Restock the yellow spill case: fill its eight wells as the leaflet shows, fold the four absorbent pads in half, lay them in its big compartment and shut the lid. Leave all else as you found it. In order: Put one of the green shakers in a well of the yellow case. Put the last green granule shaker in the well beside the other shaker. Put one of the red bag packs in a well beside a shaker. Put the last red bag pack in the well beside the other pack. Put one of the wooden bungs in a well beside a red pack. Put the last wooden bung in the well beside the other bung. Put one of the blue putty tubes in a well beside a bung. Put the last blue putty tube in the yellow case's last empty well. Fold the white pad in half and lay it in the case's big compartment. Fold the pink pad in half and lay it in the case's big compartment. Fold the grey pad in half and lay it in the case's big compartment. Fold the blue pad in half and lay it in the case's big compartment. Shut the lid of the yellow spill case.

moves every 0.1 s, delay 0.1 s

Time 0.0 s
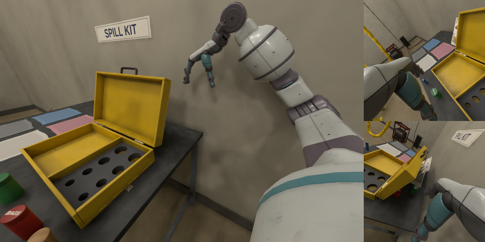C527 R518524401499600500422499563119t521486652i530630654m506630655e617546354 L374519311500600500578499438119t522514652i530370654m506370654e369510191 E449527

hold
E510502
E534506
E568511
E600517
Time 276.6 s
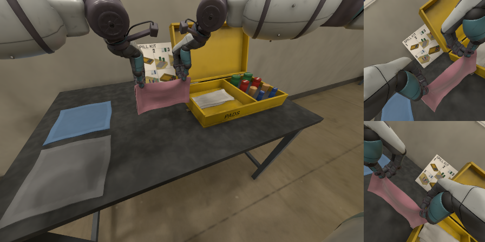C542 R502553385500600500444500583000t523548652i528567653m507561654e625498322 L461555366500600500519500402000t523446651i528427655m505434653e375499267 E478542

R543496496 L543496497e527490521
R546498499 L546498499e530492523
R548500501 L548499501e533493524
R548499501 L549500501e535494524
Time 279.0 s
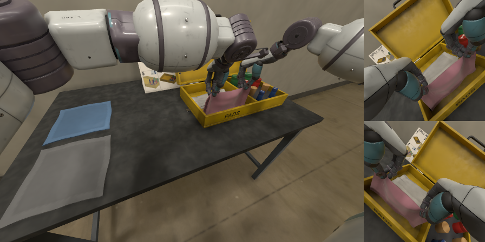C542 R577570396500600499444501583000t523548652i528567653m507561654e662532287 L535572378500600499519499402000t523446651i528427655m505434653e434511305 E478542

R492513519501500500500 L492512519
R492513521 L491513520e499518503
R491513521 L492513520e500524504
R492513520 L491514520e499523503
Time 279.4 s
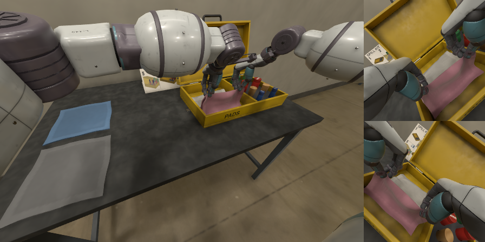C542 R573576404500600499444501583000t523548652i528567653m507561654e659528294 L532577386500600499519499402000t523446651i528427655m505434653e434517306 E478542

R493515519 L491514520
R493514518 L492514519
R493513517 L493513517
R494510513 L494511513
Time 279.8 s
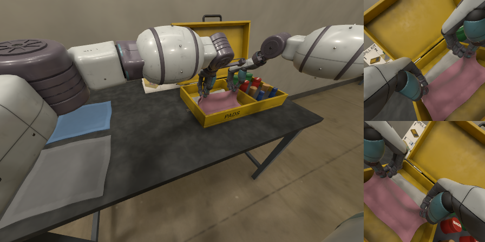C542 R570581412500600499444501583000t523548652i528567653m507561654e654524300 L529583394500600499519499402000t523446651i528427655m505434653e434525307 E478542

R496507509 L496508509
L498503504
R500501501
hold
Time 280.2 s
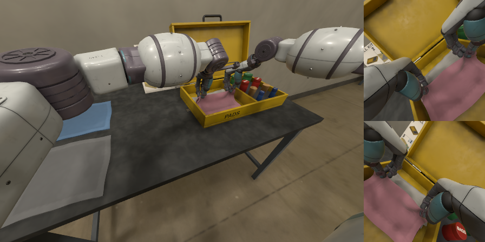C542 R568585416500600500444500583000t523548652i528567653m507561654e651523304 L527587398500600499519499402000t523446651i528427655m505434653e435527307 E478542

hold
hold
R499502503 L499502503
R498503506 L498503506
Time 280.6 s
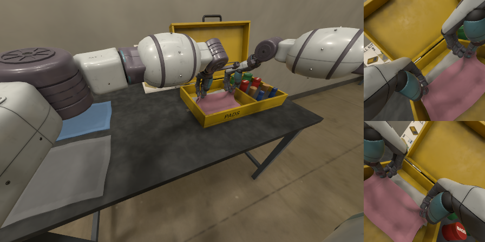C542 R568585416500600500444500583000t523548652i528567653m507561654e651523304 L527587398500600500519499402000t523446651i528427655m505434653e434527308 E478542

R496506510 L496506510
R494507513 L495508513e504501501
R494509514 L494509514e504502501
R494509514 L494508514
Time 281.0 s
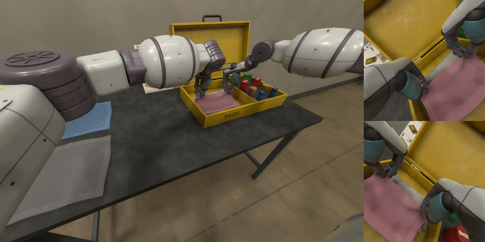C542 R567587420500600500444500583000t523548652i528567653m507561654e648522307 L525589402500600499519499402000t523446651i528427655m505434653e435528308 E478542

R495509513 L495509513
R496508512 L495510512
R496509511 L495510511
R496509510e493503508 L496509509
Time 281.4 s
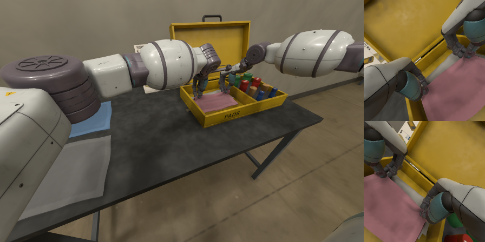C542 R564591425500600500443500582000t523548652i528567653m507561654e644520312 L523593407500600499519499402000t523446651i528427655m505434653e437531308 E478542

R497507507 L497506507
R498505505 L498505505e500509500
L499502503e500508500
hold
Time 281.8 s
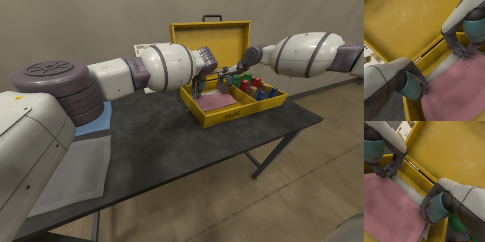C542 R563593429500600500444500583000t523548652i528567653m507561654e641521315 L522595410500600499519499402000t523446651i528427655m505434653e438534309 E478542

hold
hold
hold
R500499500t502520491i501490495m500495496 L499499500t501484492i501517493m501502498
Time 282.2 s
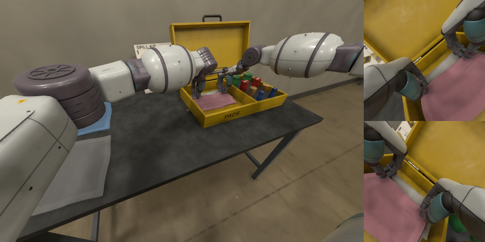C542 R563594429500600500444500583000t523548652i528567653m507561654e641521315 L522596411500600500519500402000t523446651i528427655m505434653e438535309 E478542

Rt500502498i501503499m499509499 Lt499503500i501504498m501493501
R500498500t499489501i501512501m500514500 L500498500t498517502i501494500m501486502
Rt498486502i500513502m500516500 L500498500t498519503i500492500m500486502
R500498501t498485502i500512502m500514501 L500498500t498518502i500491500m500490501
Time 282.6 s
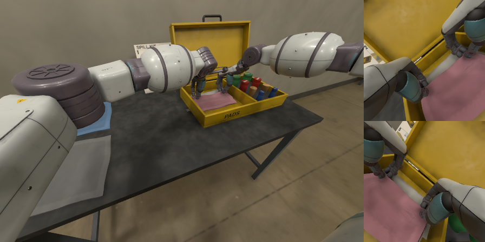C542 R563593429500600500444500583008t522544652i530574653m506571654e641521315 L522595411500600500519500402009t522454652i530425654m506424654e438535309 E478542

Rt500494501i500504501m500507501 Lt500507501i500496500m500497500
Rt500499500
Ri500498500 Lt500499500i500501500m500501500
Rt500501500
hold
Lt500499500
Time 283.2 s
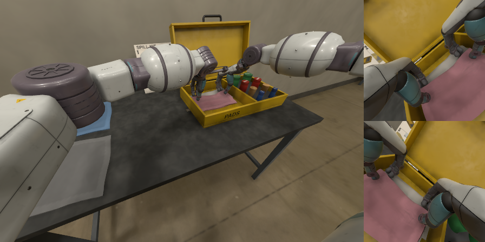C542 R563593429500600500444500583025t521535653i530580655m506581655e641521315 L521595410500600500519500402025t521465653i530419654m506419654e438534309 E478542

L500499500
R500495499 L500494500
R500489499 L501489500
R501483499 L501484499
R501481500 L500482499
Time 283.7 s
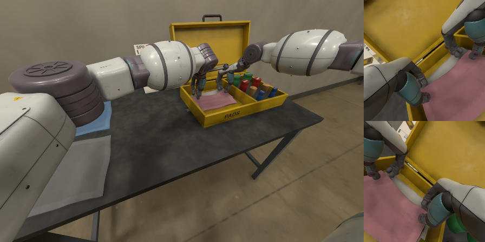C542 R563590429500600500444500583025t521535653i530580655m506581655e641520314 L522592410500600500519500402025t521464653i530419654m506419654e438533309 E478542

R500480500 L500481500
R500482500 L500481500
R500483500 L500483499
R500486500 L500486499e501489500
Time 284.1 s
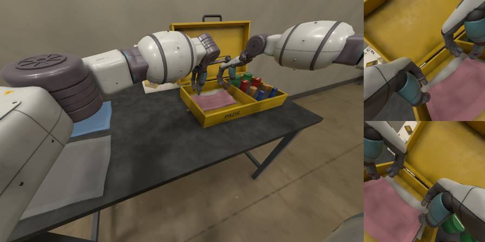C542 R563582429500600500444500583025t521535653i530580655m506581655e642518314 L522584410500600500519500402025t521464653i530419654m506419654e438530308 E478542

R500492499 L500492500
hold
hold
hold
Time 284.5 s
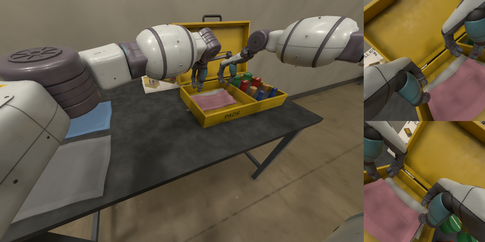C542 R563579428500600500444500583025t521535653i530580655m506581655e642517313 L522581410500600500519499402025t521464653i530419654m506419654e438527308 E478542

hold
R498497498t500499500i500502500m500502500 L498497497t500502500i500499500m500499500
R495493495500501500500t500495500i500505500m500505500 L495494494500501500500t500505500i500495500m500495500
R490487489500502501500t500494500i500507500m500506500 L490488489501503501500t500507500i500493500m500493500
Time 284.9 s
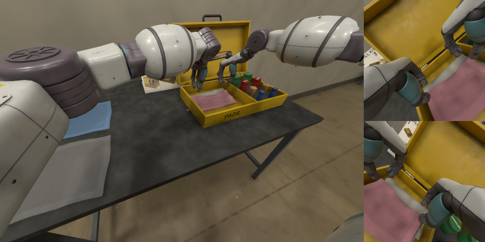C542 R563578428500600500444500583026t521535653i530581655m506582655e642517313 L521580409500600500519500402026t521465653i530419654m506419654e437527308 E478542

R486484484501503501500 L486484484501504501500t500506500
R480484478 L481483479501503500500
R475486474500502500500 L476487475501502500500e463491489
R470491469 L471492470e458493486
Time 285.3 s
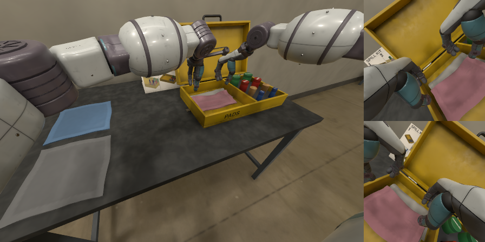C542 R556572421499600501446498584037t521529653i530587655m506587655e644516311 L515574402500600502514502401039t521472653i530412655m506412654e428524306 E478542

R467496465 L467496466499501500500e455494483
R465499463 L464499463e454497481
R464500462 L463500462e453499478
R464500461 L463501462e454500476
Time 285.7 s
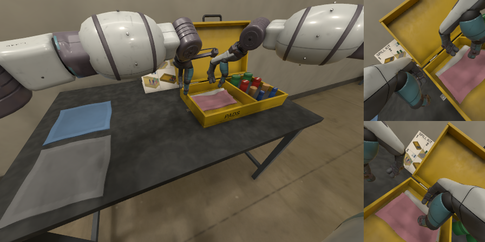C542 R542570406499600501447499585038t521529653i530588655m506587655e645514309 L501572388499600503513503401039t521472653i530412655m506412654e409521299 E478542

R464499462e496496504 L463500463499500500500e456499475
R464500462 L463500462e458499473
R464501462 L463501462e460501472
R463499462 L463501462e461501470
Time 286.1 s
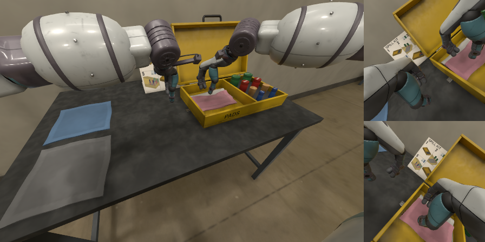C542 R527571390499600501447499585038t521529653i530588655m506587655e643512310 L486572372500600503513503401039t521472653i530412655m506412654e390522288 E478542

R463500462 L463501462e462501468
R464501462 L463501462e462500465
R464502462 L463503463e464503464
R463504464 L462505465e464504461
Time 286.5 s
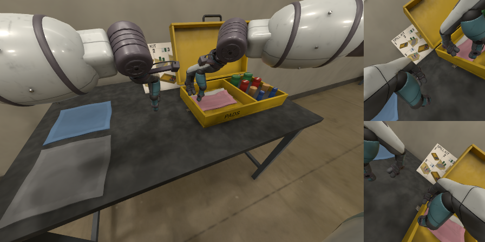C542 R512571374499600501447498585038t521529653i530588655m506587655e638507314 L471572356500600503513503401039t521472653i530412655m506412654e374522274 E478542

R462508465 L461508466e467505460
R461510466500500499500 L460509467e467508457
R460512467 L459511468e468509454
R460512467 L459511468e471507452
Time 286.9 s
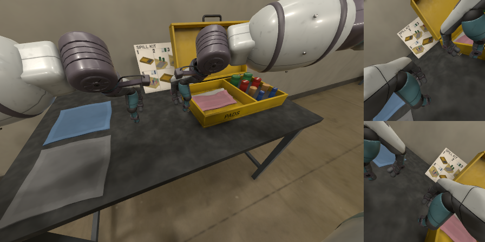C542 R496574359499600501447499585038t521529653i530588655m506587655e627501322 L455575342500600503513503401039t521472653i530412655m506412654e360525257 E478542

R461512466 L459511468e473509450
R461512467 L460511468e475508447
R461513467 L460512468
R460511467e449492520 L460510468
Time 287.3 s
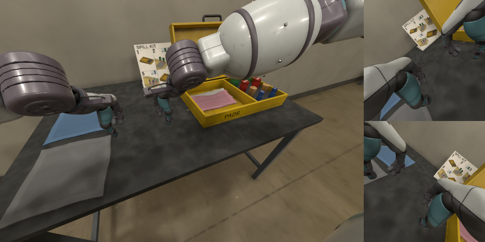C542 R480579345499600501447499585038t521529653i530588655m506587655e609496331 L438580328499600502513502401039t521472653i530412655m506412654e348529235 E478542

R461513467 L460511467
R463511469e449498516 L462510470e486506442
R467510472e454512517 L466509473
R475508479e468517515 L475507480
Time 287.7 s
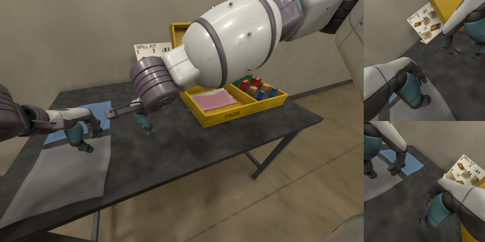C542 R464584331500600501447499585038t521529653i530588655m506587655e587492338 L422584315500600502513502401039t521472653i530412655m506412654e341532211 E478542

R485506487e480519511 L484504487
R493502494e492512506 L493502494
hold
hold
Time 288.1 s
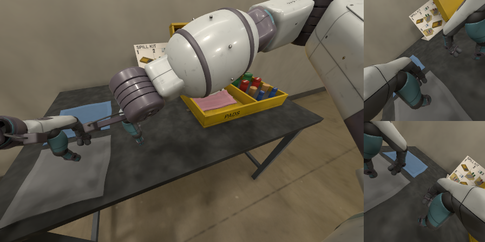C542 R458586326499600501447499585038t521529653i530588655m506587655e577499343 L416586310500600502513502401039t521472653i530412655m506412654e339533198 E478542

hold
hold
B500503500
B500509500
B500515500
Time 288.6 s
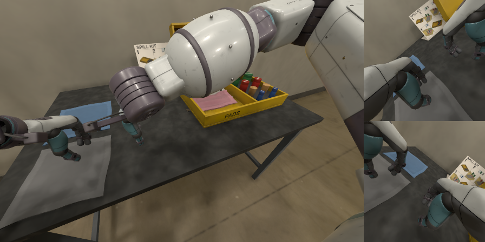C542 R458586326499600501447499585038t521529653i530588655m506587655e577499343 L416586310500600502513502401039t521472653i530412655m506412654e339533198 E478542

B500521500
B500527500
B500531500
B500534500
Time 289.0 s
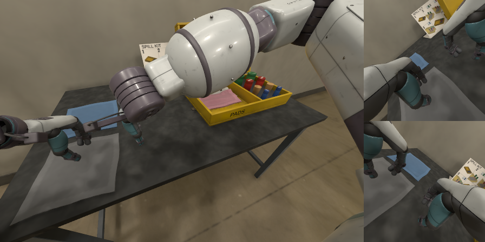C542 R458586326499600501447499585038t521529653i530588655m506587655e578499344 L416586310500600502513502401039t521472653i530412655m506412654e341533199 E478542

B500536500
B500537500
B500536500
B500534500
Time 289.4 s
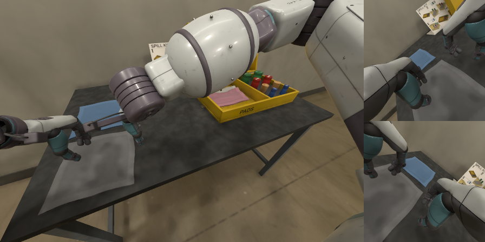C542 R458586326499600501447499585038t521529653i530588655m506587655e579499344 L416586310500600502513502401039t521472653i530412655m506412654e341533199 E478542

B500531500
B500528500
B500523500
B500518500
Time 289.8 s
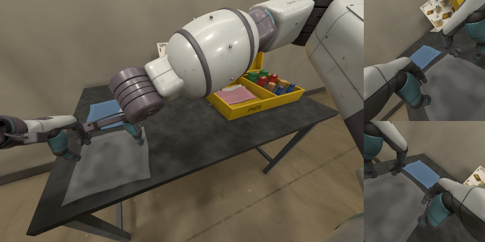C542 R458586326499600501447499585038t521529653i530588655m506587655e578499344 L416586310500600502513502401039t521472653i530412655m506412654e341533199 E478542

B500511500
B500505500
hold
hold
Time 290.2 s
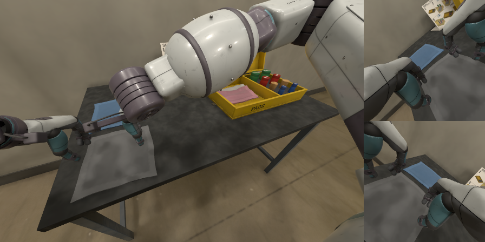C542 R458586326500600501447499585038t521529653i530588655m506587655e577499343 L416586310500600502513502401039t521472653i530412655m506412654e340533198 E478542

hold
hold
hold
R501505501
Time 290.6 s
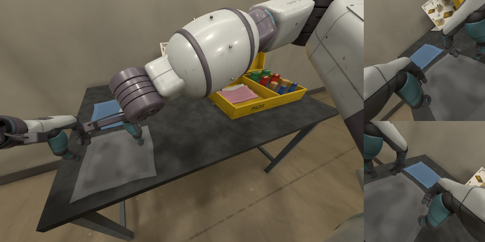C542 R458586326499600501447499585038t521529653i530588655m506587655e577499343 L416586310500600502513502401039t521472653i530412655m506412654e339533198 E478542

R502511501
R502516502
R502519502e499513504
R502520502e500524506
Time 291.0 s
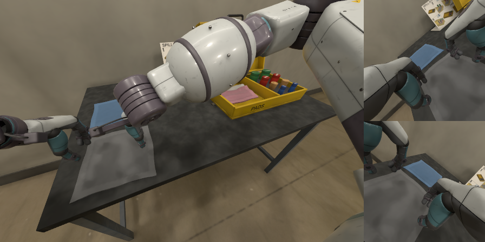C542 R459590327499600501447499585038t521529653i530588655m506587655e577501344 L416586310500600502513502401039t521472653i530412655m506412654e339533198 E478542

R502519501e504533508
R502516501e501525505
R501512501e501514503
R500508500
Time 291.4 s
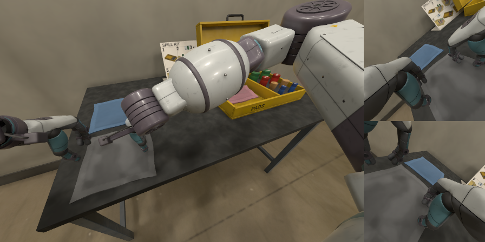C542 R459598327500600501447499585038t521529653i530588655m506587655e577511346 L416586310500600502513502401039t521472653i530412655m506412654e339533198 E478542

R500506500
R500503500
hold
hold
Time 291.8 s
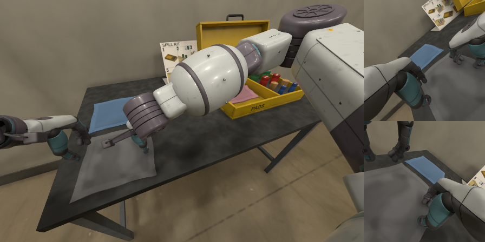C542 R459600327499600501447499585038t521529653i530588655m506587655e577513347 L416586310500600502513502401039t521472653i530412655m506412654e339533198 E478542

hold
R500501500
R500503500
R500504500
R500503500t500499500
R500503500
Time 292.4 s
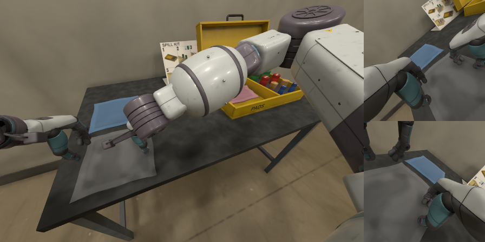C542 R459601327499600501447499585038t521529653i530588655m506587655e577514347 L416586310500600502513502401039t521472653i530412655m506412654e339533198 E478542

R500503500
R500503500
Rm500501500
hold
Rt501499500m499501500
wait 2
R500503500t500503500i500497500m500497500
Rt500504500i500496500m500496500
Ri500496500
Rt500505500i500495500m500495500
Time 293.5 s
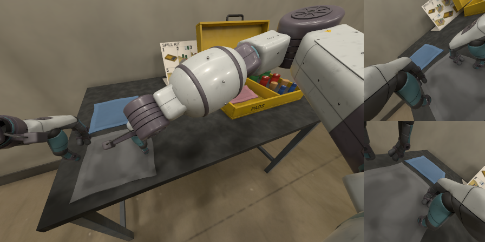C542 R459601327499600501447499585037t521529653i530586655m505586654e577514347 L416586310500600502513502401039t521472653i530412655m506412654e339533198 E478542

R500504500t500501500i500494500m500495500
Ri500494500m500495500
Ri500498499m500495500
R501503499m500495500
